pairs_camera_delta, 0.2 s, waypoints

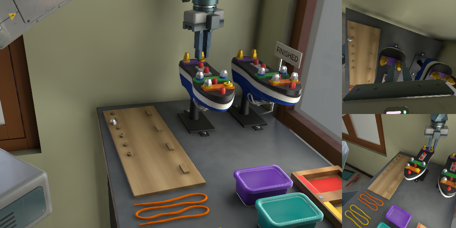R 87 -171 971, -2 89 45, 79 -26 56, 15. Base. Camera 1229, 3 -90 -44

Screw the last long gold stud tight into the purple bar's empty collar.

position x=+0 y=+0 z=+0 rotation rx=-0.5 ry=+25.3 rz=+12.1 grip=-15 | base forward=+0 left=+0 turn_left=+0.0
